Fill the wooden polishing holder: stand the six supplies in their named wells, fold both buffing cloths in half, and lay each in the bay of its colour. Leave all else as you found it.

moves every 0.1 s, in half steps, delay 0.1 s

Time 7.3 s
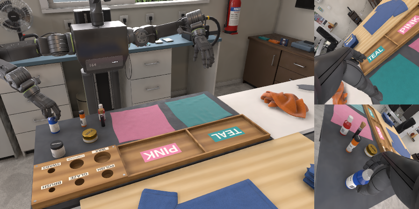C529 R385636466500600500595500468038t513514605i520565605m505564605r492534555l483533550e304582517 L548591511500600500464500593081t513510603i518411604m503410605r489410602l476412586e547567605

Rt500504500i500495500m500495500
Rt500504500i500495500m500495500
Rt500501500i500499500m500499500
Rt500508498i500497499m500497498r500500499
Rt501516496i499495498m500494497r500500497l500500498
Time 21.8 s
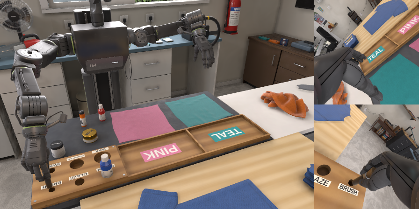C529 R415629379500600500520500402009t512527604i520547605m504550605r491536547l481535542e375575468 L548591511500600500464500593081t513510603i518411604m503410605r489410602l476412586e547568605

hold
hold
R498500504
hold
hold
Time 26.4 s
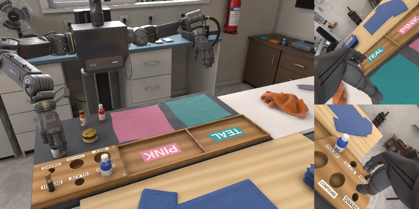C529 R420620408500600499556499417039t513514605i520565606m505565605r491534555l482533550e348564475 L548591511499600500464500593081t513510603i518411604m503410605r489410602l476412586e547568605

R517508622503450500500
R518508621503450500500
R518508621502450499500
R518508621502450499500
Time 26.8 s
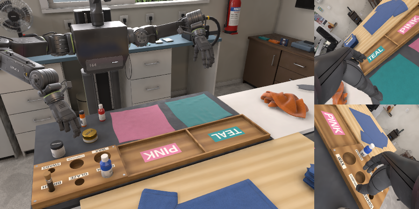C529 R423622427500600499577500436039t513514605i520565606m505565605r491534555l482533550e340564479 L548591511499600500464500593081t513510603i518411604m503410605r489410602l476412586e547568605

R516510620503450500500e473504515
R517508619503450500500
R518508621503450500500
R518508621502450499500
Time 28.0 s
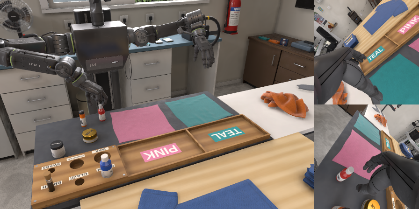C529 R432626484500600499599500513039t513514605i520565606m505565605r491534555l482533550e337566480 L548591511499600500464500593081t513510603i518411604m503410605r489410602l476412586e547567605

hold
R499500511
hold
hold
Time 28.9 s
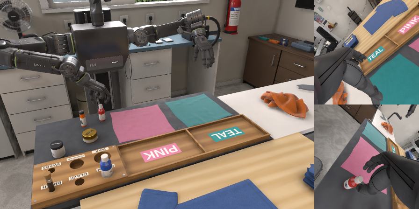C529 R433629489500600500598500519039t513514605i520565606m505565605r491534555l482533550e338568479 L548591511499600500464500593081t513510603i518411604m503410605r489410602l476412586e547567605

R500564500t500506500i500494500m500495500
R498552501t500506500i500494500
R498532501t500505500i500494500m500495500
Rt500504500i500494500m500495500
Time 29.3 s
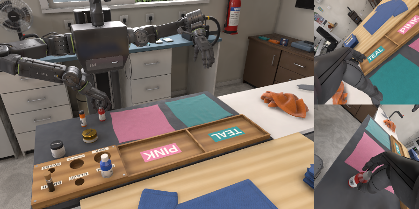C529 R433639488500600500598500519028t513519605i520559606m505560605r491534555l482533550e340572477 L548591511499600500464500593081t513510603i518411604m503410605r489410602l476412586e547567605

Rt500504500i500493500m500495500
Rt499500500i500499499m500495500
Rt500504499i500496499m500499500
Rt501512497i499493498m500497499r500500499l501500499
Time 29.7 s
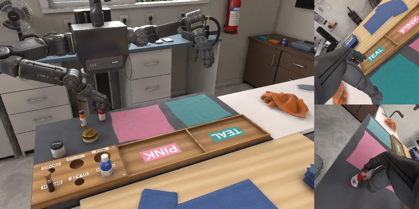C529 R433640488500600500598500519024t513519605i520556606m505556605r491534555l482533550e340572477 L548591511499600500464500593081t513510603i518411604m503410605r489410602l476412586e547567605

Rt502519494i499490497m500494497r500500497l501500498
Rt502520494i499489497m500492497
R498492501l501500498
R498476501i498489497m499492497r500500498l501500498e497482503
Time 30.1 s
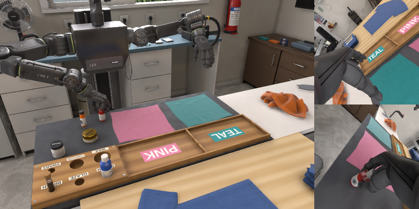C529 R433640488500600500598500519021t513522604i521555606m506556605r491534553l482533548e340572477 L548591511499600500464500593081t513510603i518411604m503410605r489410602l476412586e547567605

R499452496r500500498
R498426486500502500500r500500498l500500498
R497420463500512500500
R498438436500526500500r500500498l500500498
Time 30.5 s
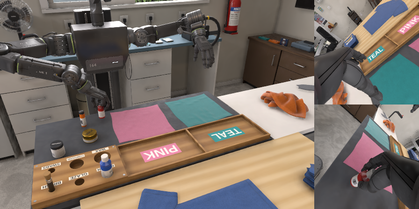C529 R433632487500600500598500519021t513522604i520555606m505556605r492534551l482533546e338568479 L548591511499600500464500593081t513510603i518411604m503410605r489410602l476412586e547567605

R500464411500538500500
R500486392500546500500e503488500
R500496382500548500500r500501498l500501499
R498500381500550500500
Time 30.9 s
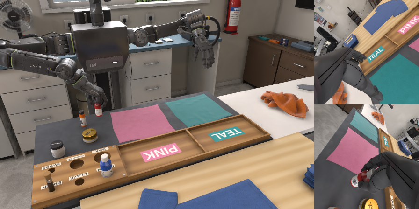C529 R433626472500600501600500498021t513522604i520555606m505556605r492534549l482533544e338566479 L548591511500600500464500593081t513510603i518411604m503410605r489410602l476412586e547567605

R499502378497550500500
R500502379497550500500
R500502379497548500500r500501499l500501499e535494483
R500502379497548500500
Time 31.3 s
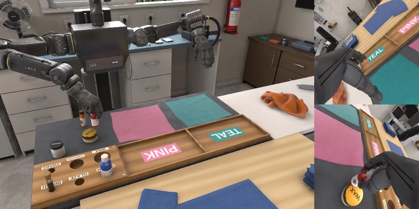C529 R433626452500600501595500470021t513522604i520555606m505556605r492535548l482534544e342566478 L548591511500600500464500593081t513510603i518411604m503410605r489410602l476412586e547567605

R499500378497548500500
R499502378498550501500
R499502378498550501500
R500502379497550500500e560504478
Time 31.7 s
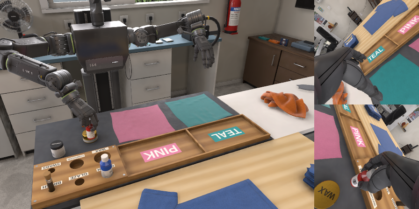C529 R434627431500600501583501445021t513522604i520555606m505556605r492535547l482535543e349565474 L548591511500600500464500593081t513510603i518411604m503410605r489410602l476412586e547568605

R500502379497548500500e567500480
R500502379497548500500
R498502381497548500500
R498502383497550500500
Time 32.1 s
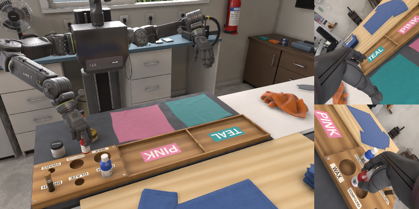C529 R434627411500600501565501424021t513522604i520555606m505556605r492535547l482535543e361566471 L548591511500600500464500593081t513510603i518411604m503410605r489410602l476412586e547568605

R500502392497548500500
R499506406497546500500
R499510425497536500500
R499514443497522500500
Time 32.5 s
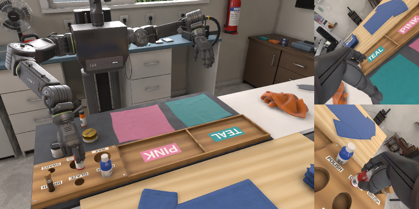C529 R434628394500600501543501410021t513522604i520555606m505556605r492535547l482535543e375571469 L548591511500600500464500593081t513510603i518411604m503410605r489410602l476412586e547568605

R499516464
hold
hold
hold
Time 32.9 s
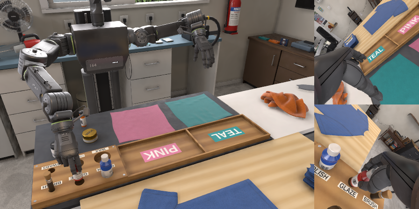C529 R434630387501600501537500407021t513522604i520555606m505556605r492535547l482535543e380574469 L548591511500600500464500593081t513510603i518411604m503410605r489410602l476412586e547568605

hold
R500508500
R502518499
R500528500
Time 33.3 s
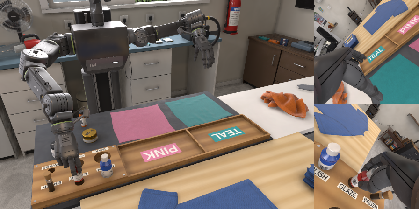C529 R434631387500600500537500407021t513522604i520555606m505556605r492535547l482535543e381575469 L548591511499600500464500593081t513510603i518411604m503410605r489410602l476412586e547568605

R498532501t503518495i498488496r500501500
R497532503
R497530503
hold
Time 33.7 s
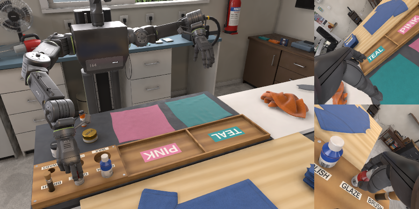C529 R434637387500600500537500407021t513522604i520554606m505555605r492536547l482535543e382579469 L548591511499600500464500593081t513510603i518411604m503410605r489410602l476412586e547568605

R497510503
hold
hold
hold
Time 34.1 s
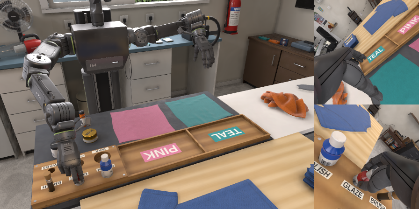C529 R434638387500600500537500407021t513521604i520554606m505555605r492536547l482535543e382579469 L548591511499600500464500593081t513510603i518411604m503410605r489410602l476412586e547568605

Rt501510498i499494499m500496499
Rt500499500i500499500m500499500
Ri500501500m500501500
Rt500499500i500502500m500502500
Rt500499500i500503500m500503500
Rt500498500i500503500m500503500
Rt500494500i500508500m500506500r500498502l500499502
Rt500496500i500506499r500497503l501498503
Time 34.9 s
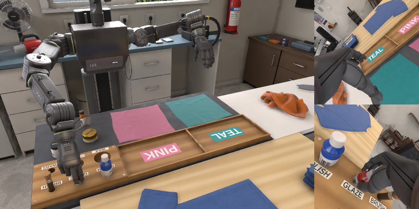C529 R434638387500600500537500407028t513518605i520558606m505559605r492536547l482535543e382579469 L548591511499600500464500593081t513510603i518411604m503410605r489410602l476412586e547568605

Rr500498505l500498504
Rt499500500
Rr500500503
Rm501500500l501500501
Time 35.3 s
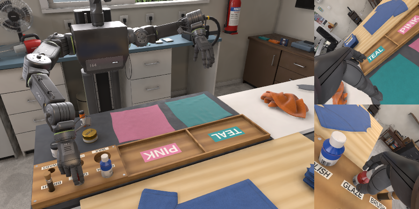C529 R434638387500600500537500407036t513515605i520564605m505564605r492534552l481533547e382579469 L548591511499600500464500593081t513510603i518411604m503410605r489410602l476412586e547568605

Rr500500502l501500501
Rl501500503
R498490501r500500502l500500501
R498476501l500500502e506484500 Le500496500
R498452507t500503499i499499500m500499499
R496426517t501508499i499497500m500497499r500500499l500501500
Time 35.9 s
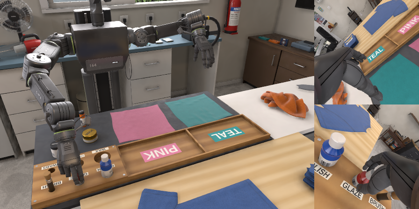C529 R435636387500600500537500407036t512515605i520564605m506564605r492534555l482533550e382577469 L548591511499600500464500593081t513510603i518411604m503410605r489410602l476412586e547568605

R490420535500492500500t500502500i499500500m500499500r500500501l500500501
R482434560500478500500t500505499i500498500m500498500r500500499l500500499
R476462583500464500500t500497501i500500501m500501501r500500501l500499500
R473484601500458500500t500497500e391468517
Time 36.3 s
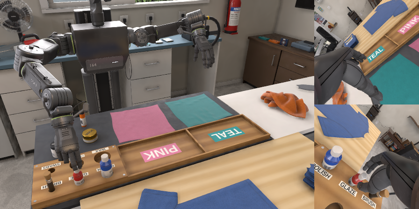C529 R433625393500600499543500410029t513520604i520562605m506561605r492534555l482533550e370568469 L548591511499600500464500593081t513510603i518411604m503410605r489410602l476412586e547568605

R472496613503454500500e396474523
R472502618503454500500t500498500i500500499
R472504621503452500500i500500499
R472504621502452499500
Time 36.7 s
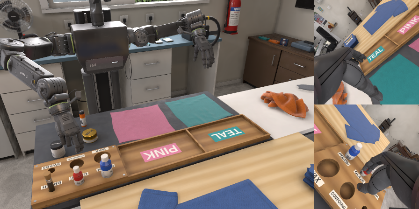C529 R429624411500600499564500423033t513517604i520562605m506562605r492533556l482532550e353564473 L548591511499600500464500593081t513510603i518411604m503410605r489410602l476412586e547568605

R472506621502452499500
R472506621503454500500e423508533
R472506621503454500500e432506534
R472506621503452500500
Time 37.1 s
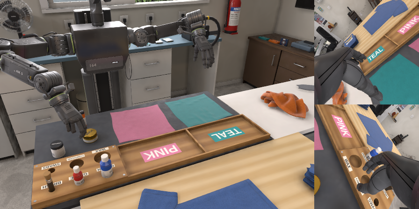C529 R425625430500600499582500443033t513516604i520562605m506562605r492533556l482532550e339565479 L548591511499600500464500593081t513510603i518411604m503410605r489410602l476412586e547568605

R472506621503452500500
R472504621502452499500
R472504618502454499500
R472506618503454500500
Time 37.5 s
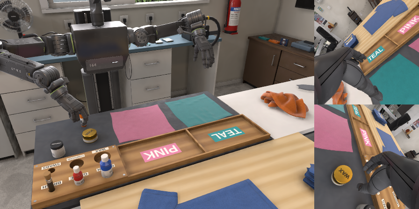C529 R420626450500600499594500467033t513516604i520562605m506562605r492533556l482532550e329568485 L548591511499600500464500593081t513510603i518411604m503410605r489410602l476412586e547568605

R473506617501454502500e456512535
R474506611501454502500e462510532
R476504596500462500500
R481504574503470500500
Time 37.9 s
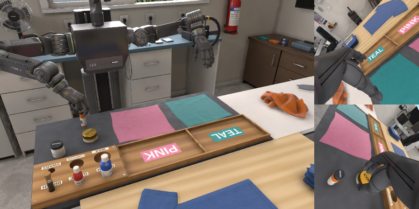C529 R416627469500600499600500492033t513516604i520562605m506562605r492533556l482532550e322570491 L548591511499600500464500593081t513510603i518411604m503410605r489410602l476412586e547567605

R488502547503482500500
R494502524503490500500
hold
hold
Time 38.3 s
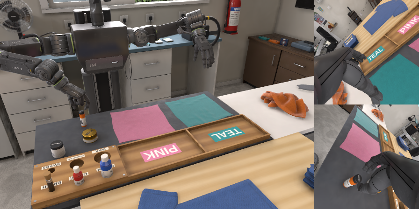C529 R414627476500600500600500502033t513516604i520562605m506562605r492533556l482532550e320572493 L548591511499600500464500593081t513510603i518411604m503410605r489410602l476412586e547567605

hold
hold
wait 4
R500508500
R500520500
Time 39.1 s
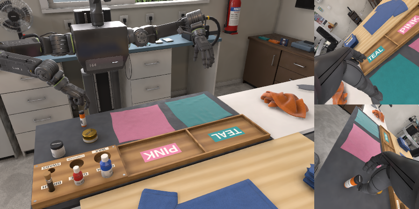C529 R414627476500600500600500502033t513516604i520562605m506562605r492533556l482532550e320572493 L548591511500600500464500593081t513510603i518411604m503410605r489410602l476412586e547567605

R498538501
R500550503t500503500i500498500m500497500
R500548503t500505500i500496500m500495500
R500538503m500494500
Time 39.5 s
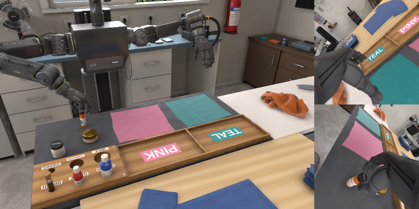C529 R414635476500600501600500503029t513519604i520560605m506560605r492533556l482532550e321574491 L548591511500600500464500593081t513510603i518411604m503410605r489410602l476412586e547567605

R498522501t500504500i500496500m500494500
Rt500504500i500496500m500494500
R498502501t500504500i500496500m500494500
R498500501t500504500i500496500m500494500
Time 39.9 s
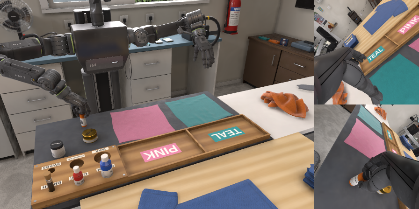C529 R414638476500600500600500502019t513523605i520555605m506553606r492533556l482532550e322574491 L548591511500600500464500593081t513510603i518411604m503410605r489410602l476412586e547567605

Rt500499500i500496500m500499499
Ri500496500
Rt500503499i500501500m500497499
Rt501511497i500499499m499494498r500500499l500501499
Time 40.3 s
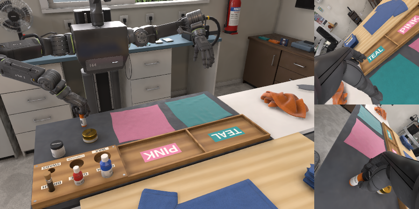C529 R414638476500600500600500502018t513522605i520553605m506552605r492533556l482532550e322574491 L548591511500600500464500593081t513510603i518411604m503410605r489410602l476412586e547567605

R498492501t501516496i499496499m499492498r500500497l501500498
R497476500i499494498m499492497
R498462479500502500500l501500498
R493454443500508500500r500500498l501500498e502482499
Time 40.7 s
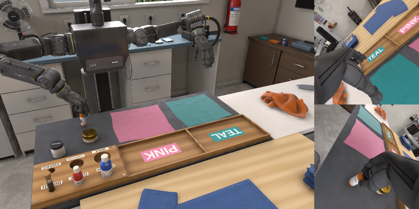C529 R414635475500600500600500502015t513525604i520553605m505551606r492533553l483532548e321574491 L548591511500600500464500593081t513510603i518411604m503410605r489410602l476412586e547567605

R491454406500512500500m500492496r500500498e514482488
R487456380499516498500r500500498l500500498e518478484
R486460365499518498500t500514496i499494498m500491496r500500498l500500498e529484475
R484462361498520501500t500516495i499493498r500500498
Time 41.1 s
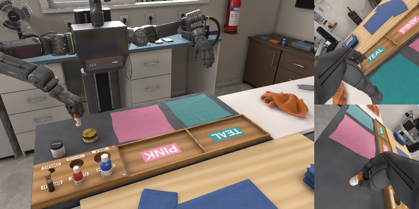C529 R412628458500600501600500494015t513524604i520553605m505551605r492533551l483533545e324571489 L548591511500600500464500593081t513510603i518411604m503410605r489410602l476412586e547567605

R483462360498520501500t501518494i499492498m500490496r500500498l500501498
R484464361498520501500
R486464360497518500500r499501499
R486464360497518500500e565492456
